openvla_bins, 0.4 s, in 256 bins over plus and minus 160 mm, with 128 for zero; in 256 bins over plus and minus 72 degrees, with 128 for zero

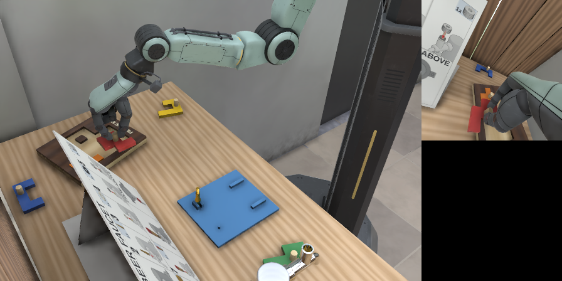R -250 -19 1084, 0 76 65, -97 17 -20, 1, tips 20 41 149, 21 70 150, 8 53 77, -14 51 68. Base. Camera 1554, 1 -76 -65

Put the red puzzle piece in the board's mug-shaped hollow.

84 132 157 128 111 114 0 128 128 128 128 128 128 128 128 128 128 128 128 128 128 128
